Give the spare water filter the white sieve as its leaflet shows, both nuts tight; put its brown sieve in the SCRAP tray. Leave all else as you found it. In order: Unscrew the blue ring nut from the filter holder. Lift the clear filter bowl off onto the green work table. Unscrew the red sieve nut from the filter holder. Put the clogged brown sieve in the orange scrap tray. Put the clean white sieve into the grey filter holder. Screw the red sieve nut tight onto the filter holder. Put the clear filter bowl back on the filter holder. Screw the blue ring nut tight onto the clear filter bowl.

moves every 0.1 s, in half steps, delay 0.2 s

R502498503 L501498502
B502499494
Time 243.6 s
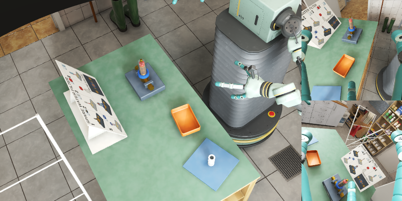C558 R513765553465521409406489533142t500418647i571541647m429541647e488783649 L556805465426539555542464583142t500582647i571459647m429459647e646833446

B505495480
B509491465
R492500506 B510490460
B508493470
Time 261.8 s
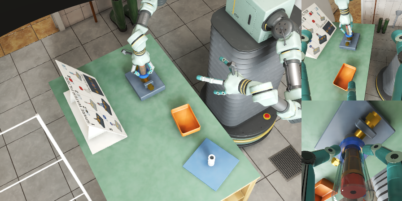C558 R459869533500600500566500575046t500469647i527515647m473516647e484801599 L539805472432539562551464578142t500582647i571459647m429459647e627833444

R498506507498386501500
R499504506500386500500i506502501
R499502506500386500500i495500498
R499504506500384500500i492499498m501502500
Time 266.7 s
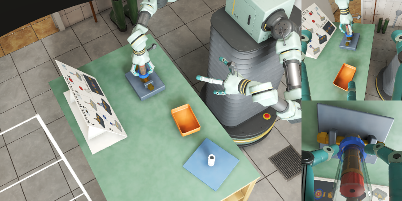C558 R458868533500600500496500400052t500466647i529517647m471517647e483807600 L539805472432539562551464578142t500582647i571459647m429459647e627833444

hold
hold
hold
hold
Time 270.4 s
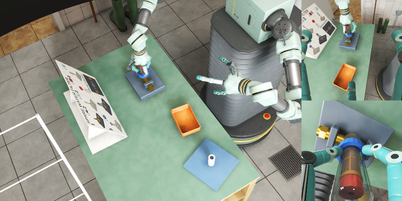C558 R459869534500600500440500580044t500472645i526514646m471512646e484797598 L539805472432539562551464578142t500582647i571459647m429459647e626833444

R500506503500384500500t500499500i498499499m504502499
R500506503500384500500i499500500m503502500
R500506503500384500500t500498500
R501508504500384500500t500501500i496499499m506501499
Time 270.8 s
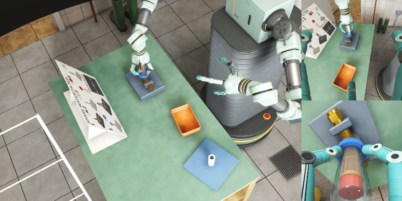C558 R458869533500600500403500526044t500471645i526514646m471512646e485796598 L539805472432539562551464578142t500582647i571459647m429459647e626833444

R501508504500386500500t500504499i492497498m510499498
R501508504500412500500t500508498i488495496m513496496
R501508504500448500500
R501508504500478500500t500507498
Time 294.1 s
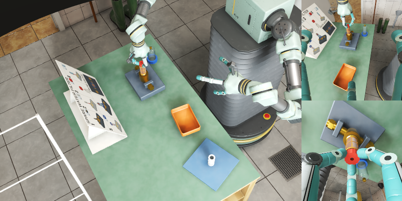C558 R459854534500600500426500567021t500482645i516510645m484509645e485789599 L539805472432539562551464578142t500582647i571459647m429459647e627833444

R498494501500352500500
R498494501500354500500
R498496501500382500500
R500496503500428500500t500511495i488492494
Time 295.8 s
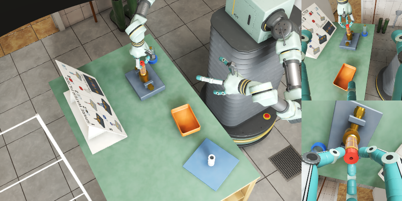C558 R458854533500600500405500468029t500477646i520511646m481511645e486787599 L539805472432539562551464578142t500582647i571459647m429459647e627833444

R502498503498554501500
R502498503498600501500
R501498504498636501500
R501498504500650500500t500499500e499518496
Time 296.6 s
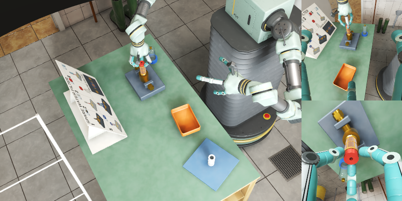C558 R458854533500600500429499570031t500476646i521512646m480512645e485789599 L539805472432539562551464578142t500582647i571459647m429459647e627833444

R502498503497654500500
R501498504498654501500
R501498504498654501500
R501498504498656501500
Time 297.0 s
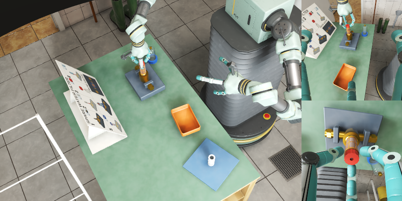C558 R458854533499600500520500598034t500475647i522513647m478512646e485791600 L539805472432539562551464578142t500582647i571459647m429459647e627833444

R502498503497656500500
R502498503497654500500e497522492
R502498503499654498500
R502498503500654500500
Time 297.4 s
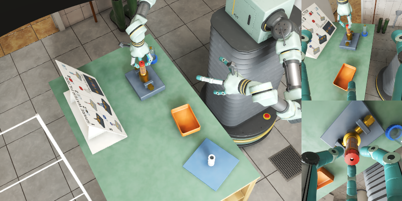C558 R458854533499600500584501555034t500475647i522513647m478512646e484793600 L539805472432539562551464578142t500582647i571459647m429459647e627833444

R502498503500654500500
R501496502498654501500
R502496503498654501500
R502498503498654501500e500526493
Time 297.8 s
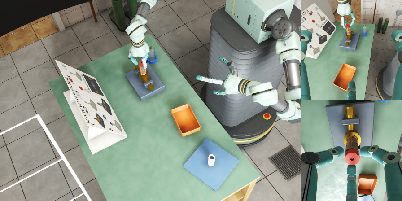C558 R458854533499600500595501470034t500475647i522513647m478512646e484796600 L539805472432539562551464578142t500582647i571459647m429459647e627833444

R502498503499654498500
R500498503499644498500
R500498503499600498500
R502498503500554500500
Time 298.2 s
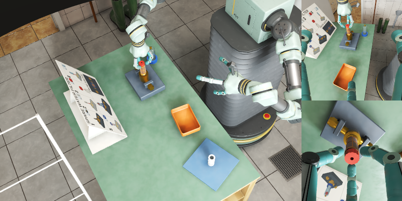C558 R458854533500600500538500407034t500475647i522513647m478512646e484799600 L539805472432539562551464578142t500582647i571459647m429459647e627833444

hold
hold
hold
Rt500502500i499499500
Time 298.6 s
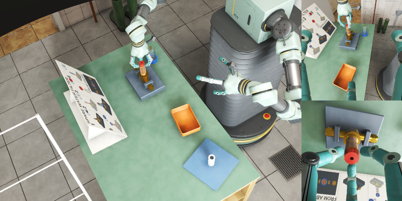C558 R459854533500600500515500401034t500475647i522513647m478512646e484800600 L539805472432539562551464578142t500582647i571459647m429459647e627833444

Rt500506500i495497500m508496500
Rm508495500
Rt500506500i495497500m504498500
Rt500501500i495497500m501499500
Rt500504498i496497498m504497498
Rt500509496i491494495m511493495
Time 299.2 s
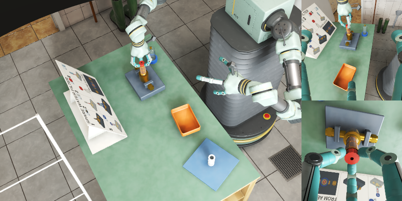C558 R459854533500600500515500401023t500480647i517510647m484509647e484800600 L539805472432539562551464578142t500582647i571459647m429459647e627833444

Rt500511495i488493493m514492493
hold
R502496503500468500500i489494494m512493494
R502496503500420500500
R500496503500378500500
R500496503500356500500
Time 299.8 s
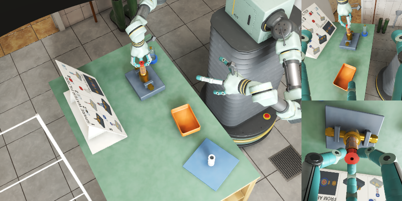C558 R459854533500600500523500403022t500481647i516510646m484509647e484800600 L539805472432539562551464578142t500582647i571459647m429459647e627833444

R501496504500348500500t500511495i489493494m513494493
R501496504500346500500t500512495i487492493m515493492
R501496504500346500500t500513494i485491492m516492491
R501496504500346500500i484490491m517491491
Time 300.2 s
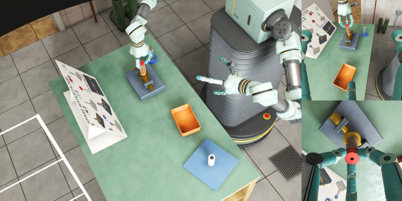C558 R459854533500600500586500450022t500481647i516510646m484509646e484796600 L539805472432539562551464578142t500582647i571459647m429459647e627833444

R502496503500346500500t500513494
R501496504500346500500i485489491
R501496504500346500500
R501496504501344502500
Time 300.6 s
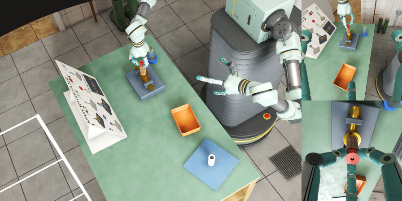C558 R459854533500600500589500545021t500482646i516511646m484509646e484793600 L539805472432539562551464578142t500582647i571459647m429459647e627833444

R501496504501344502500e504492492
R501496504501344502500
R498496504500346500500
R498496504500346500500
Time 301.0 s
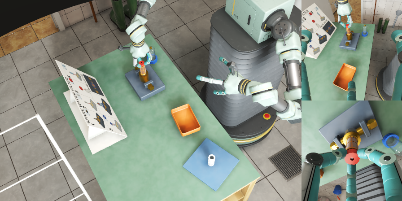C558 R459854533499600500531500595021t500481646i516510646m484509646e485791600 L539805472432539562551464578142t500582647i571459647m429459647e627833444

R498496504500346500500
R498496504501346502500
R500496503501346502500m518493490
R500496503500346500500
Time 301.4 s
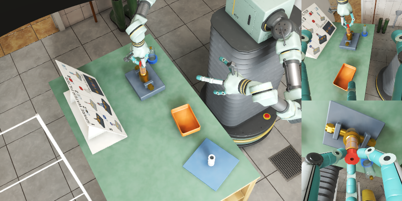C558 R459854533500600500446500584021t500481646i516510646m484508646e485789599 L539805472432539562551464578142t500582647i571459647m429459647e627833444

R500494503500346500500
R500494503500346500500
R498494501500376500500
R498496501500424500500
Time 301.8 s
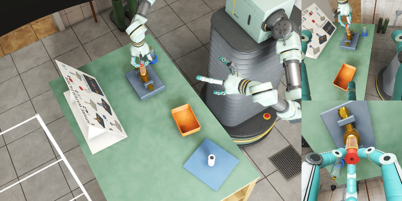C558 R459854534500600500401500512021t500481646i516510646m484509646e486787599 L539805472432539562551464578142t500582647i571459647m429459647e626833444

hold
hold
R500496503498498501500
hold
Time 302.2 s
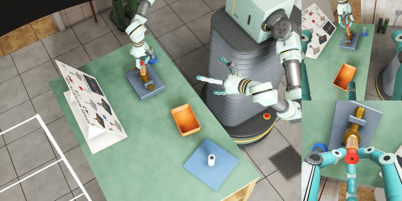C558 R459854534500600500405500468021t500481647i516509646m485508646e486787599 L539805472432539562551464578142t500582647i571459647m429459647e627833444

hold
hold
Rt500510496i489493495m513495494
Rt500503499i497498499m504498499
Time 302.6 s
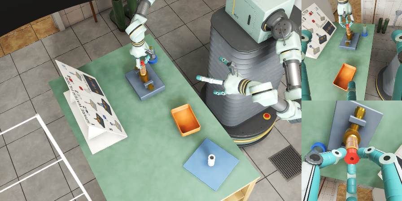C558 R458853534500600500405500467024t500479647i518510647m483509647e486787599 L539805472432539562551464578142t500582647i571459647m429459647e627833444

Rt500499500i501500500m499500500
R501496502t500498500i502501500m498501500
Rt500497499i503502499m497502499
Rt500496499i504502499m496503499
Ri503502500m496503500
hold
R502498503500512500500
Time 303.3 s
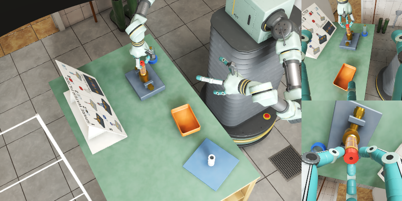C558 R458853533500600500405500468033t500475646i521512646m479511646e486786599 L539805472432539562551464578142t500582647i571459647m429459647e627833444

R501498504500554500500
R501498504500602500500
R502498503500636500500e498518494
R502498503500650500500
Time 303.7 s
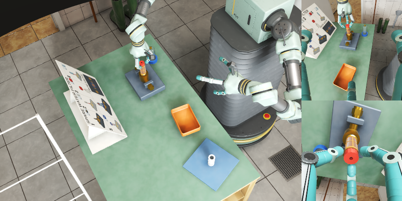C558 R458853533500600500400500491034t500474646i521512646m478512646e486787599 L539805472432539562551464578142t500582647i571459647m429459647e627833444

R502498503498652501500
R501498504498654501500
R501498504498654501500
R501498504498654501500
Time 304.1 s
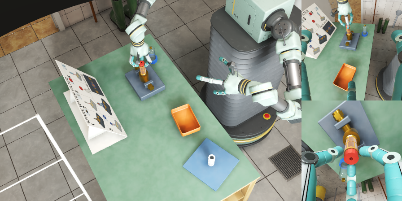C558 R458853533499600500437499578034t500474646i521512646m478512646e485789599 L539805472432539562551464578142t500582647i571459647m429459647e627833444

R502496503498654501500
R502498503498654501500
R501496502497654500500
R501498504497656500500
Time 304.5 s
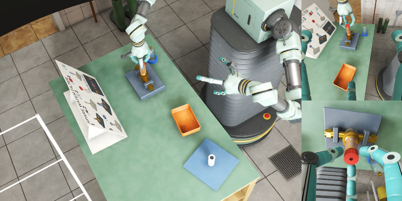C558 R459853533499600500509500600034t500474646i521512646m478512646e485790600 L539805472432539562551464578142t500582647i571459647m429459647e627833444

R501498504499656498500
R502498503500654500500
R502498503500654500500e499524488
R501498502498654501500
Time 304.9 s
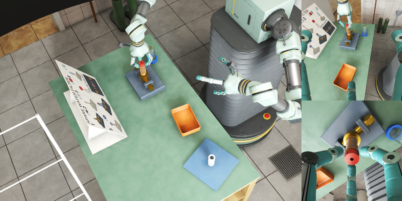C558 R458853534500600500589500546034t500474646i521512646m478512646e484792600 L539805472432539562551464578142t500582647i571459647m429459647e627833444

R502498503498654501500
R502498503498654501500
R502498503500654500500
R502498503499654498500
